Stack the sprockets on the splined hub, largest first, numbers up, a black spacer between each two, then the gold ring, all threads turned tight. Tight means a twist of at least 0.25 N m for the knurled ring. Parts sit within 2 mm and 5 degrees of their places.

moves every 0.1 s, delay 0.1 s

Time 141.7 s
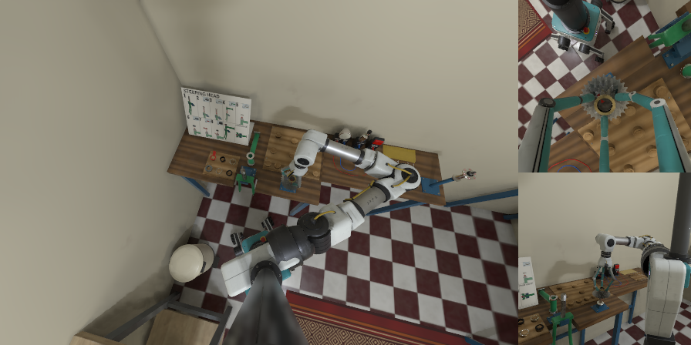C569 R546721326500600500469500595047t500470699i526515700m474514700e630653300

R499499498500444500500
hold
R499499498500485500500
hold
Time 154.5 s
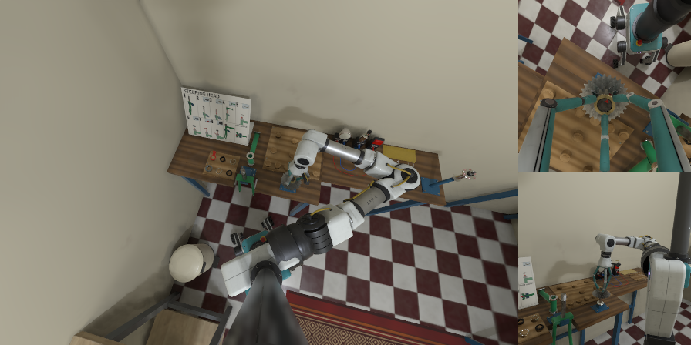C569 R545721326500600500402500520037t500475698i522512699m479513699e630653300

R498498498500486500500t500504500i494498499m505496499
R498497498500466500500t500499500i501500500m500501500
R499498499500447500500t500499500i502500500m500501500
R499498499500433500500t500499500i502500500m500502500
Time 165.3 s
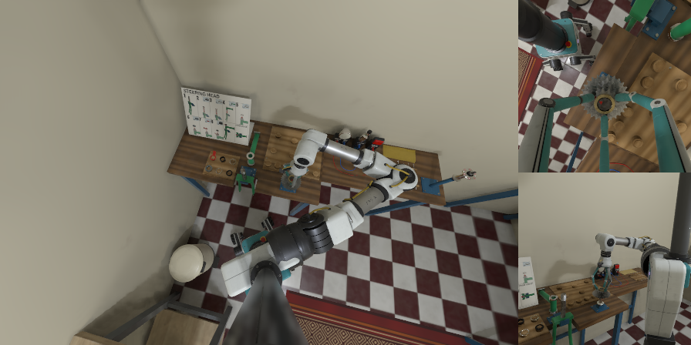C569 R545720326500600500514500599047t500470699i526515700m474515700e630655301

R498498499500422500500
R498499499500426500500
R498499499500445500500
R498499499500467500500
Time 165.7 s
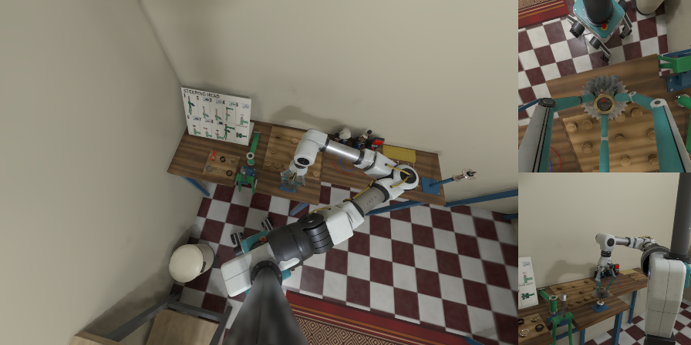C569 R545720326500600500437500578047t500470699i526515700m474515700e630654300

hold
hold
hold
hold
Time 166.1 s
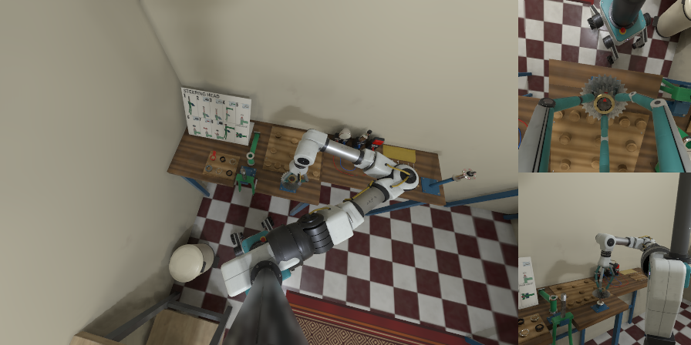C569 R545720326500600500418500557047t500470699i526515700m474515700e630655300

Rt500503500i497498500m503499500
Rt500505500i496497500m505498500
Rt500505500i496497500
Rt500501500i496497500m504497500
Rt500502499i497498499m503498499
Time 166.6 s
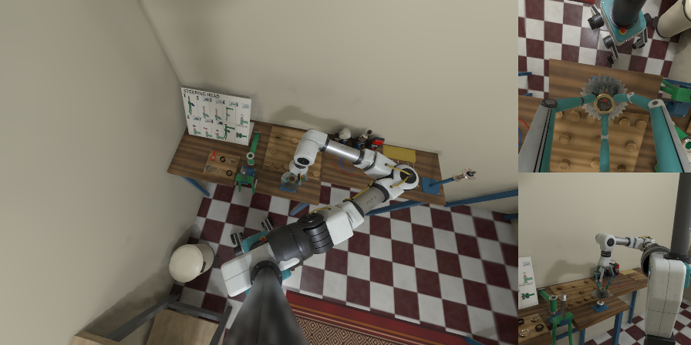C569 R545720326500600500418500557039t500473699i522512700m478513700e630655300

Rt500508498i491495497m510494497
Rt500514497i484491495m516491495
Rt500511497i487493496m513492496
Rt500506499i494496499m507495498
Rt500505499i492495498m508495498
Rt500506499i491495498m510494498
Rt500507498i489494497m511493497
Rt500508498i488493496m512492496
Rt500510497i487492495m514492495
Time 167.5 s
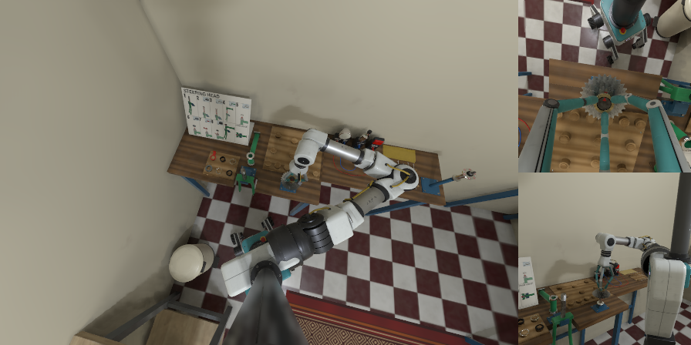C569 R545720326500600500418500557030t500479698i518510699m481511699e630655301

Rt500511497i485492495m515491495
R499501499500503499500
R499503499500520499500
R499505499500539500500
R499506499500555500500
R499507499500563500500
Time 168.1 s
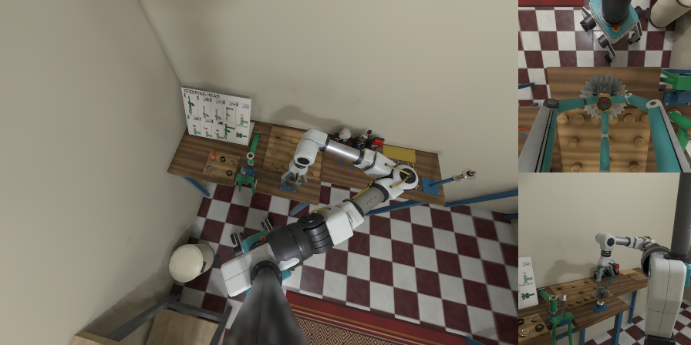C569 R545720326500600500432499573030t500479698i518510699m482511699e630655301

R499507499500567500500
R499507499499568500500
R498507498499569500500
R498507498499569500500
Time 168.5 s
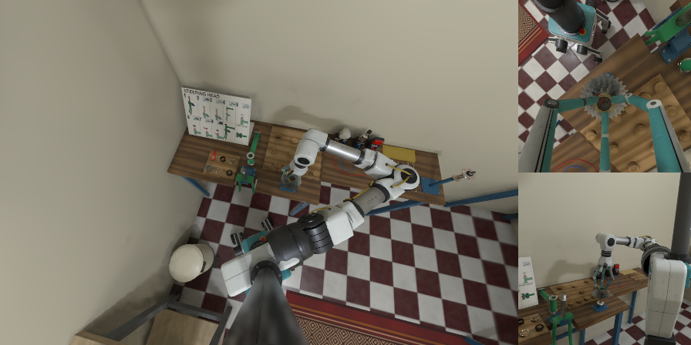C569 R546720327500600501494499600030t500479698i518510698m482512698e630654301

R498507498500569500500
R498507498500568500500
R498507498500568500500
R498507499499569500500
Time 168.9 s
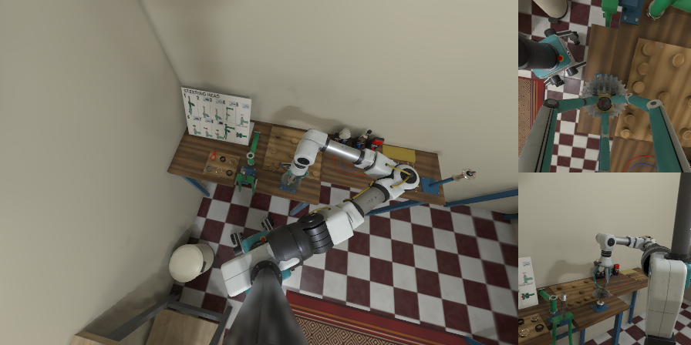C569 R546720327500600501561499579030t500480698i519511698m482512698e630654301

R498507499499569500500
R498507499499569500500
R498507499500569500500
R498507499500569500500
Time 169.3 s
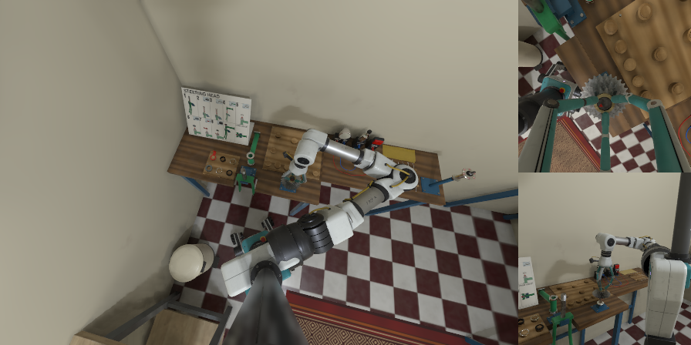C569 R546720327500600500598500520030t500480698i519510698m482512698e630655302

R498507499500569501500
R498507499500569501500
R498507500499561501500
R498507500499548500500
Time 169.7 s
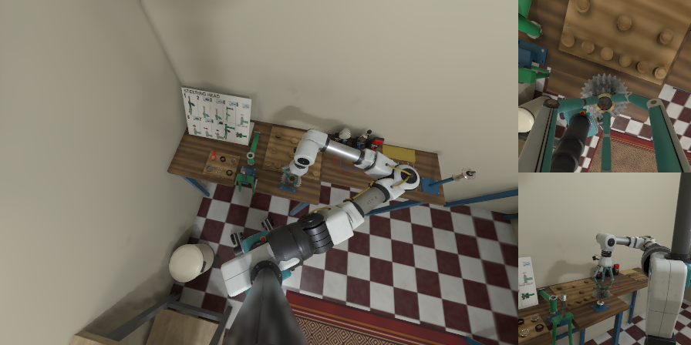C569 R546720327500600501587501451030t500480698i521508698m485515698e630654301

R498507500499536500500
R499499500500498500500
hold
R499499500500485500500
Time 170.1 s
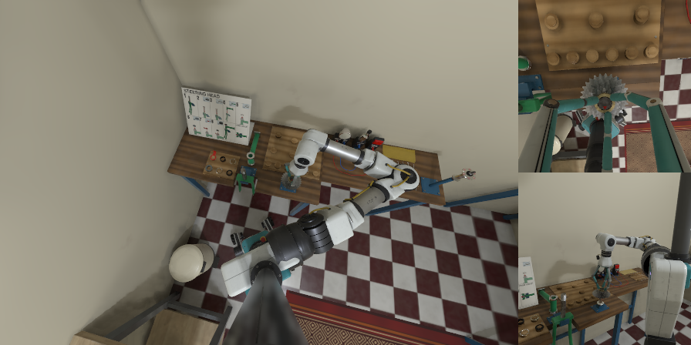C569 R546720326500600501571501429029t500480698i521507698m485516698e630654301

hold
hold
R497500498500500500500
R497502498500507500500
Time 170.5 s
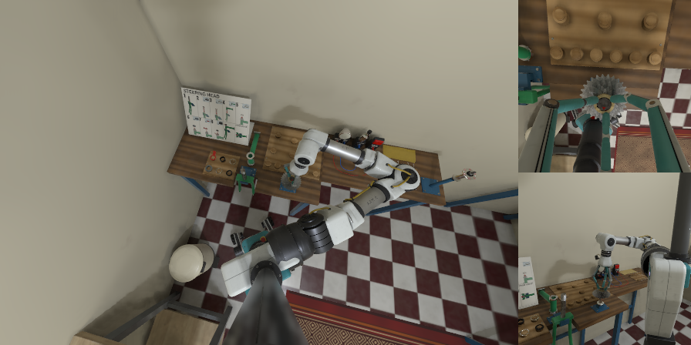C569 R546720326500600500577500436029t500480698i518508699m482514699e630654300

R497504498500517500500
R497506499500525500500
R497507499500531500500
R498507500500533500500
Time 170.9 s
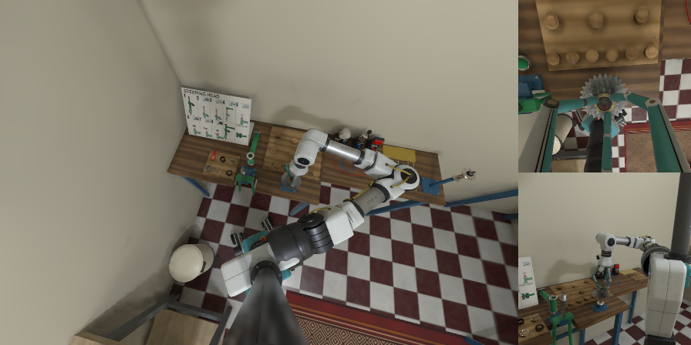C569 R545720326500600501565501424030t500480698i521506698m486516698e630654301

R498507500500533500500
R498507500500529500500
R499507500500523500500
R499507500500518501500
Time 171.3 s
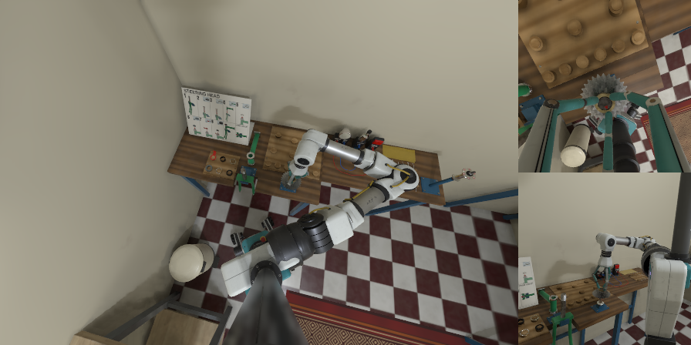C569 R546720327500600501539501408030t500480698i522505698m487518698e630654301

R499507500499515501500
R499507500499513500500
R499507500499513500500
R499508500499513500500
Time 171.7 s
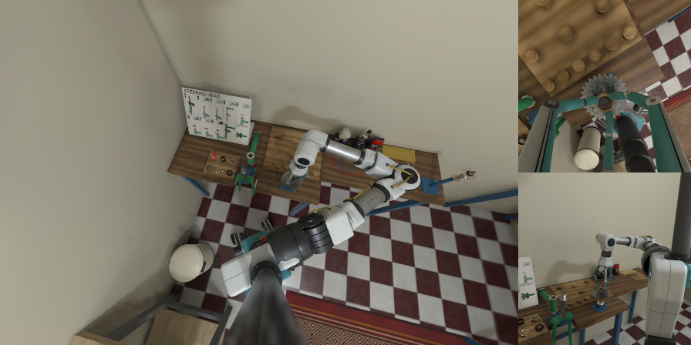C569 R546720327500600501525501403031t500480698i523504698m488518698e631654301

R499507500500513500500
R500507499500513500500
R500507500499513500500
R500507500499513501500
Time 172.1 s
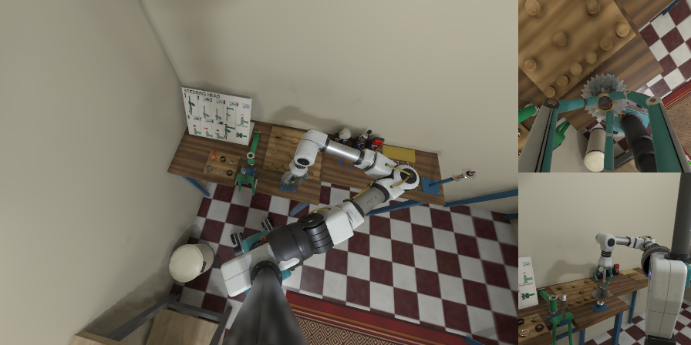C569 R546720327500600502514502401031t500480698i523504698m489519698e631654301

R500507500499513501500
hold
R500508499499507500500
hold
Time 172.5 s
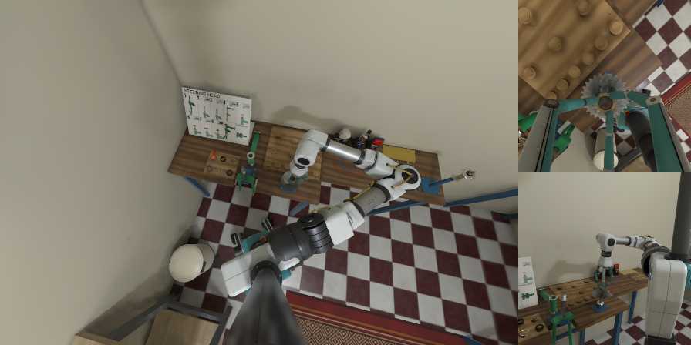C569 R546720327499600501504501400031t500480698i524503698m489518698e631653301

hold
hold
R499499500500500500500
hold
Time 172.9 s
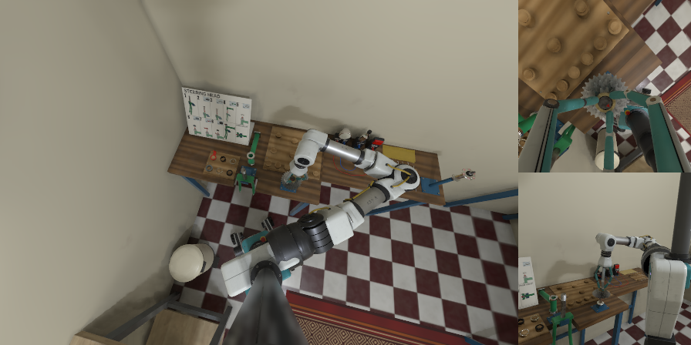C569 R546720327500600501502501400031t500480698i524503698m489518698e631654301

hold
hold
hold
R499497499i481495495m511488495
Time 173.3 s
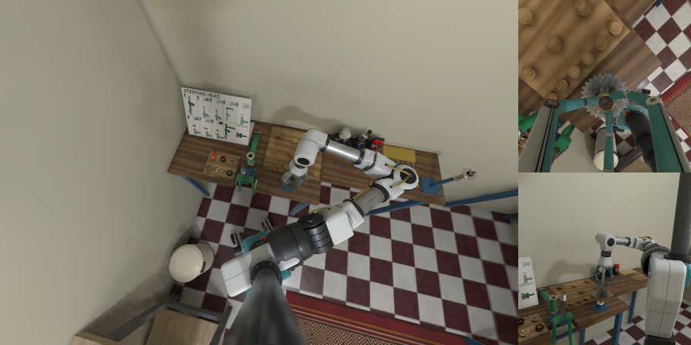C569 R545720326500600501504501400031t500480698i524503698m489518698e630655301

R499493499t500505498i486498497m505491497
R499488499499501500500t500494500i498505500m493498500
R499481500t500486501i507510501m485503501
R499472502t500483503i511513502m481503503
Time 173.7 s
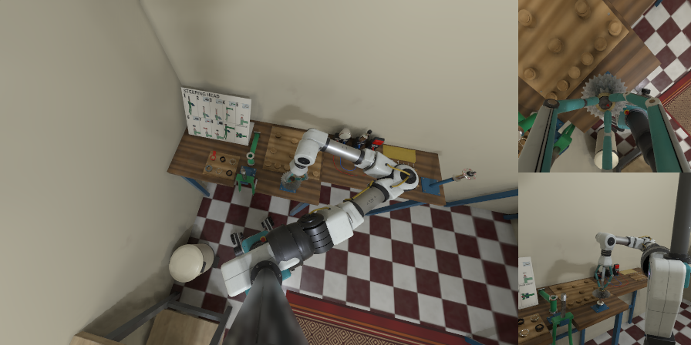C569 R545718326500600500503500400030t500478698i520506698m486515697e630655301

R500464506t500491501
R503460520m495499500
R506461533e489515516
R508470539e490508514
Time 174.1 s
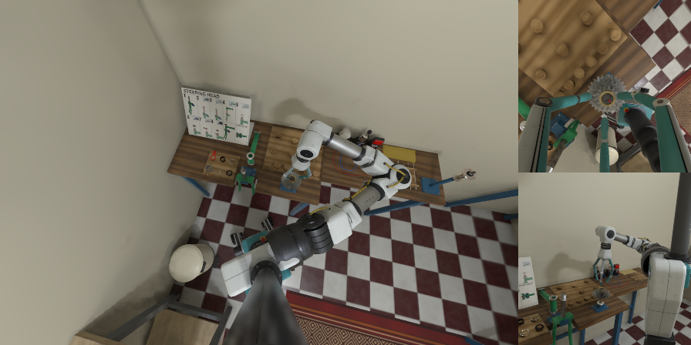C569 R546708329499600500503500400057t500465699i530517700m470517700e628659304

R507479535e493499510
R505487523e498496504
R502493512501500499500e500495501
hold
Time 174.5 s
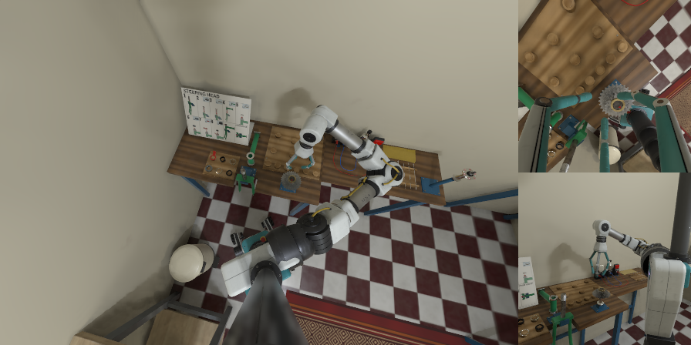C569 R548702339499600499503499400057t500465699i531517700m470517699e625661308

hold
hold
hold
hold
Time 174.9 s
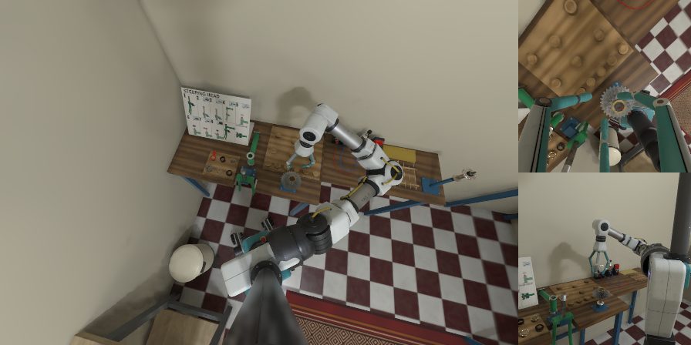C569 R549701340500600500503500400057t500465699i531517700m470517699e624661308

hold
hold
hold
hold
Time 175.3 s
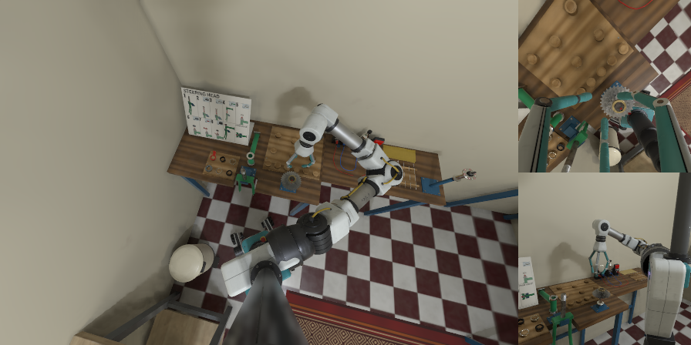C569 R549701340500600500503500400057t500465699i531517700m470517699e624661308

hold
hold
hold
hold
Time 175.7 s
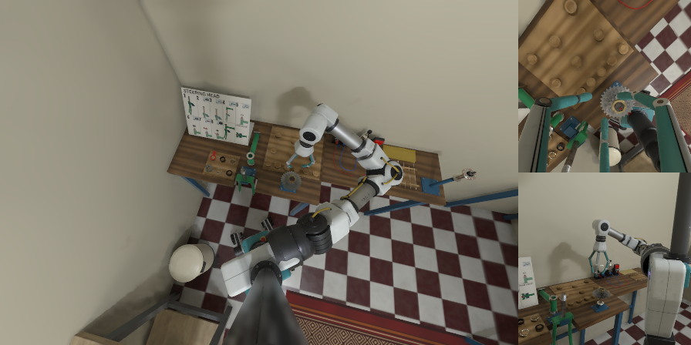C569 R549701340500600500503500400057t500465699i531517700m470517699e624661308

done
